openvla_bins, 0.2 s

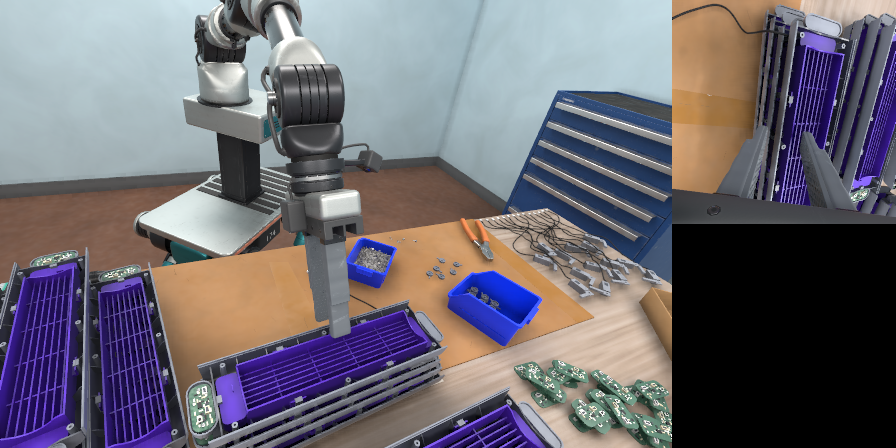R -6 122 432, 10 98 18, 42 12 -90, 40. Camera 468, 10 -82 -56

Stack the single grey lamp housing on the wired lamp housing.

126 102 123 129 128 129 79
